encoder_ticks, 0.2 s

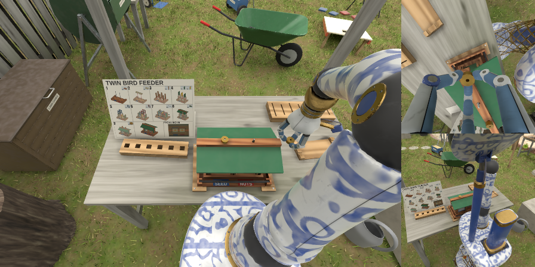R joints 51 6 24 120 -4 53 -150, 375 -168 1057, 1 -1 -100, -58 82 -2, 20, tips 0 -19 146, 15 9 146, -15 9 146. Torso joints 578. Base. Head 0 54. Camera 13 151 1593, 59 0 -81, 0 -100 0
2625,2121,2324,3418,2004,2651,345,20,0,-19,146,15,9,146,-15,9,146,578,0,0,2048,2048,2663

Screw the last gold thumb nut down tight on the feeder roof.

2587,2067,2371,3412,2039,2706,227,6,0,-4,139,-2,-4,135,1,-1,136,578,0,0,2048,2049,2663
